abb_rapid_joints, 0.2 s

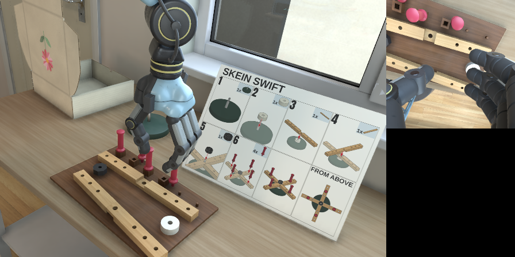R joints 0 28 -12 122 11 31 38, 594 -89 153, -1 0 -100, 54 -84 0, 49, tips 0 -37 176, 30 35 178, 0 35 178, -30 35 178. Torso joints 505. Camera 295 -597 560, 52 69 -50, 83 -54 11
MoveAbsJ [-0.3,28.4,-11.5,121.6,10.5,31.2,38.4], vmax, fine, tool0;
g_MoveTo 49.0;
Set_thumb [0.0,-37.4,175.8];
Set_index [30.3,34.9,177.8];
Set_middle [0.0,34.9,177.8];
Set_ring [-30.3,34.9,177.8];
Set_torso [504.6];

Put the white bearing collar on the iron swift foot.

MoveAbsJ [0.9,29.5,-13.7,121.6,13.3,30.6,42.9], vmax, fine, tool0;
g_MoveTo 49.8;
Set_thumb [0.0,-37.8,176.3];
Set_index [30.3,35.3,177.9];
Set_middle [0.0,35.3,177.9];
Set_ring [-30.3,35.3,177.9];
